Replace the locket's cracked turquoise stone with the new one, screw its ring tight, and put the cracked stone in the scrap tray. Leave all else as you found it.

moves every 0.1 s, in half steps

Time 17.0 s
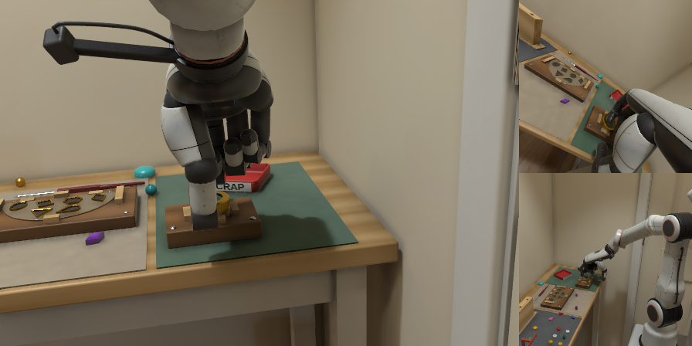C518 R481563403500600502490498599028t523532655i523602657m509562605r486557594l469555584e429455297

R536506495i499500501
R534506510
R527506521
R516506529
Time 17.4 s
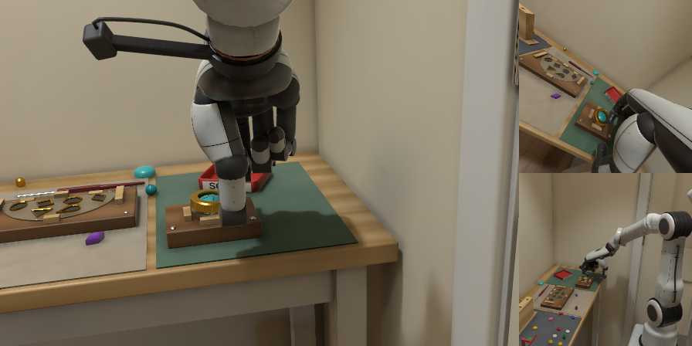C518 R487563406499600501490499600027t523532655i523600656m509562605r486557594l469555584e433455301

R503504534
R488504533i499503502
R476504525
R467504510i499504502
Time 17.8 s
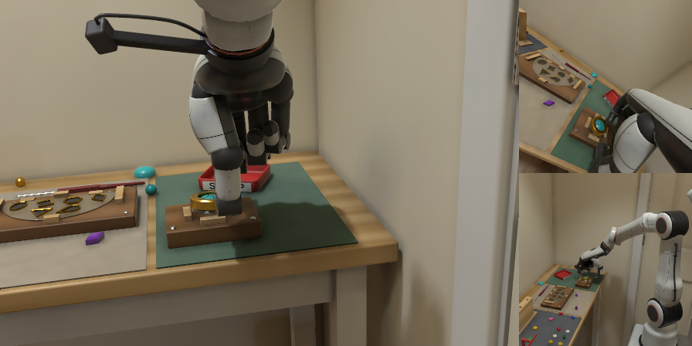C518 R484563412500600501490499600027t523532655i523600656m509562605r486557594l469555584e436456304

R472504501
R483504497
hold
hold
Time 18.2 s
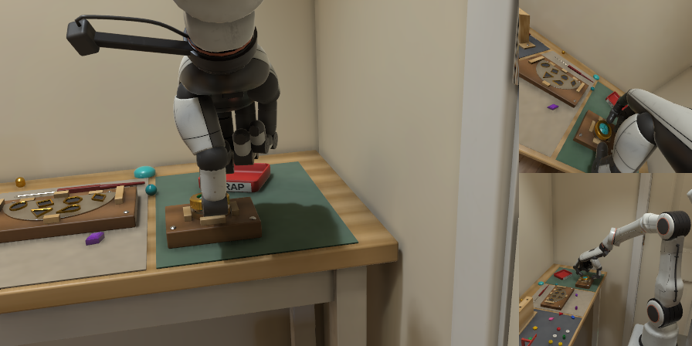C518 R482563412500600501490499600028t523532655i523602657m509562605r486557594l469555584e434455303

hold
R498500500
R498496502
R497496507i499501500
R496496511i500499499
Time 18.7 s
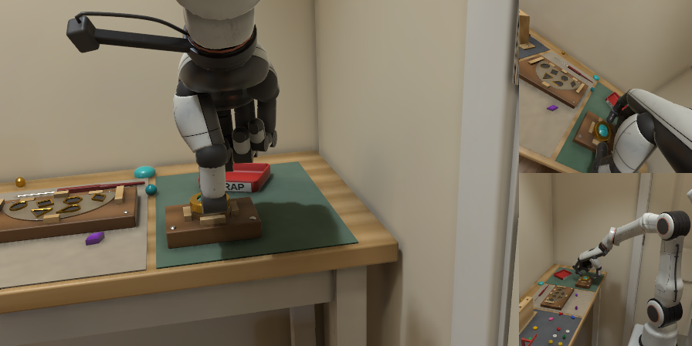C518 R481562412500600501490499600029t523532655i523603658m509562605r486557594l469555584e434456303

R496500511i500498499
R498504509
R499508504i500499499
R498506500
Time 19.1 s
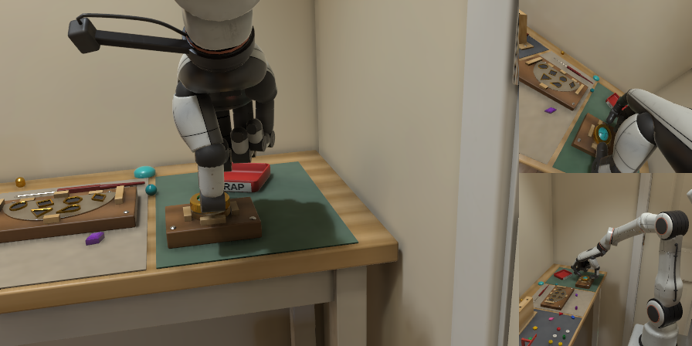C518 R481563414500600500490500600028t523532655i523601657m509562605r486557594l469555584e435456305

R498506498
R500504500
hold
hold
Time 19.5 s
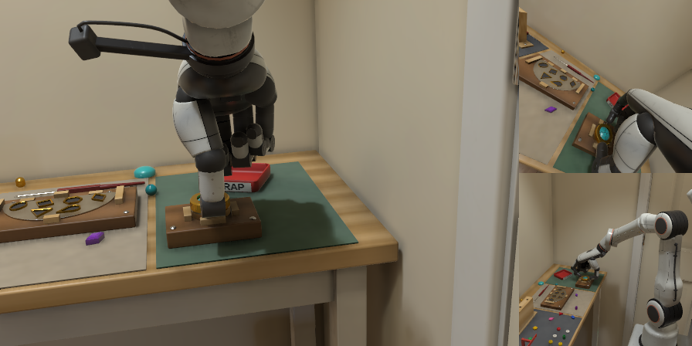C518 R481565414500600501490499600028t523532655i523601656m509562605r486557594l469555584e435456305

Rt501505500i500497500
Rt501507500i500495500
Ri501495500
Rt500501500i500495500
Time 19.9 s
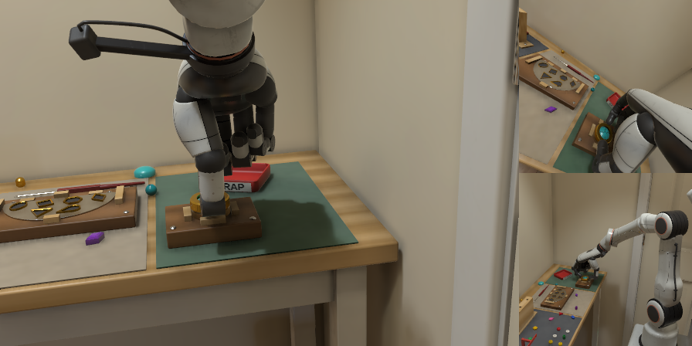C518 R481564414500600501490499600021t524537655i524596656m509562605r486557594l469555584e435456305

Rt500498499i501495500
Rt500500499i500499499
Rt500504499i500498499m500500496r500501496l501501497
Ri500499499r500500496l501501496
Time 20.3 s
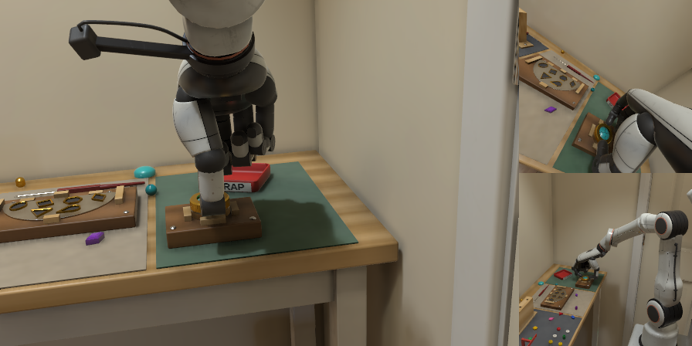C518 R481564414500600501490499600021t524536654i524595656m509562603r486558591l470556583e435456305

R500498498t501505499i501497499m500500495r500500496
R500490498m500500495r500500496l500501497
R500480498t501505499i501496499r500500496l500501497
R500472500i500496499m500500496r499500496l501501497
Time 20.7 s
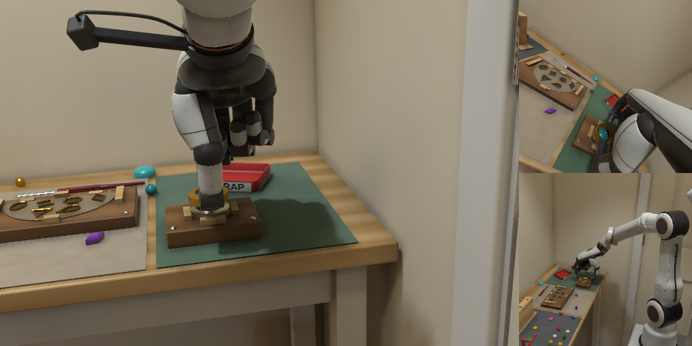C518 R481562414500600501490499600020t524537655i525595656m509562597r486557587l470557578e435456304

R500472500m500500496r499501496l501501497
R498482498
R500492498m500500496r500501496l500501497
Rm500501496l500501497
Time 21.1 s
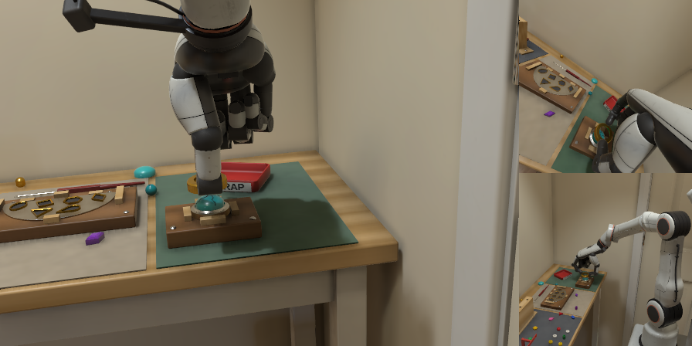C518 R481558414500600501490499600020t524537655i524595656m509562592r486558582l469559575e434455303

hold
R502498500m500501498r500502498l500501498
R521494504
R545490510
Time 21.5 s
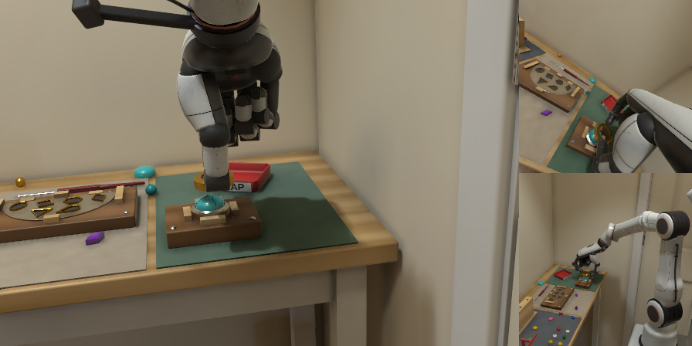C518 R484558415500600501490499600021t524537655i524595656m509564590r486560580l469560572e434456303

R569492517498500500500r499502499
R583500520
R579524519
R560544513
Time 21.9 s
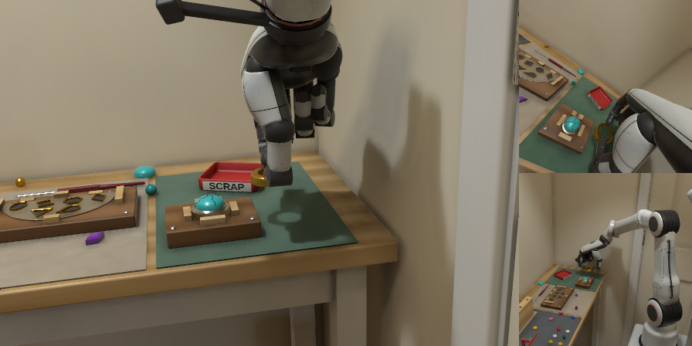C518 R500561419499600499490500600021t524537655i524595656m509564590r485561579l469560572e444458313

R532554506
R511550502502502498500
R500540498
R498526498
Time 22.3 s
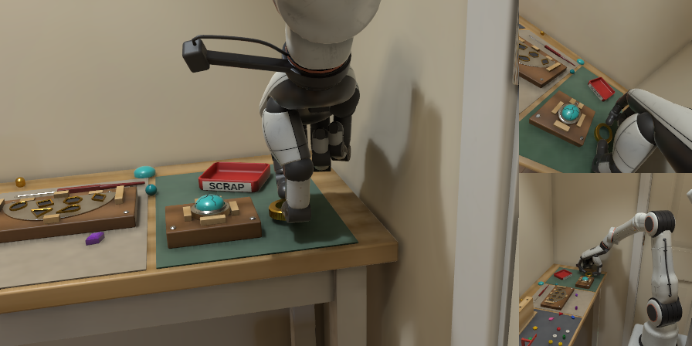C518 R503571419499600500491500600021t524537655i524595656m509564590r485561579l469560572e449460318

R498514498
R498510498
R498506498
hold
hold
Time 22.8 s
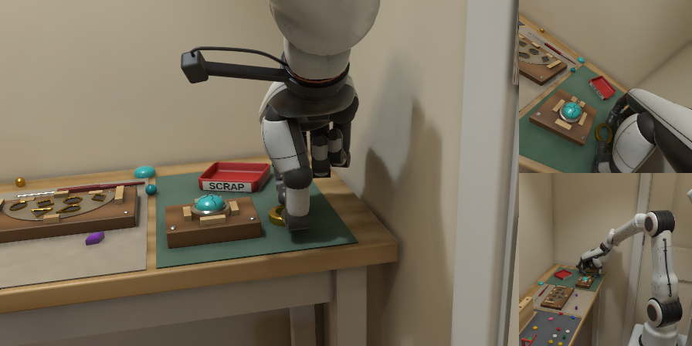C518 R503572419500600500491500600021t524537655i524595656m509564590r485561579l469560572e449460318

R498502498t500502499i500498499
Rt500500501i500499500
R498500500t500499500i500501500
Rt500498500i500502500
R500498498t500497500i500503500
R500494498t500501500i500499500
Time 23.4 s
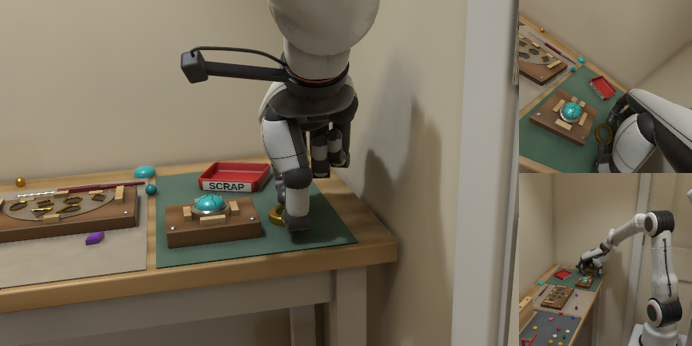C518 R503572419500600500491500600024t524535655i524597656m509564590r485561579l469560572e449460318

R500478498m500499504r500499502l500499502
R498462498m500499508r501495505l501496504
R487444496i500500501m500500508r500499507l501498505
R472438493m500500509r500499505l501498508
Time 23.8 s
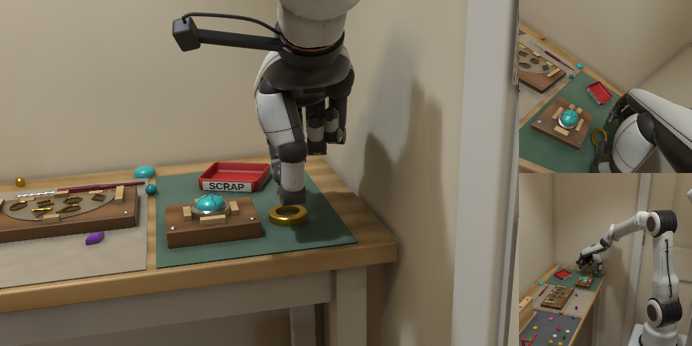C518 R501563419500600500491500600021t524537655i524596657m509563598r486558585l469557577e446459315

R448454486m500499508r499502506l501499506
R427478482r500501505l501499506
R423492483m500500503r500500503l500500503
R433498483r500500502l500500502
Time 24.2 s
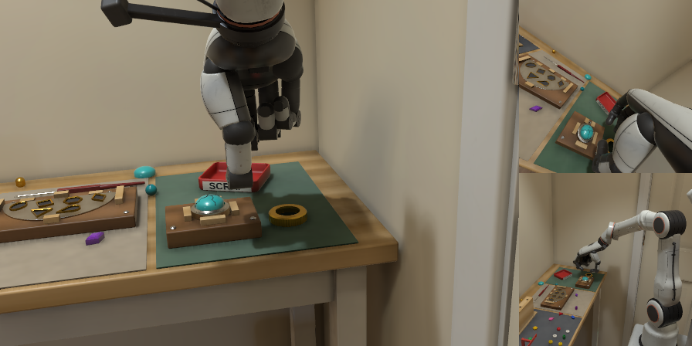C518 R487558416501600500491500600020t524537655i524596657m509562605r486559591l469556584e437456307

R451506487r500499502
R468510492
R483508495
Rr500499501
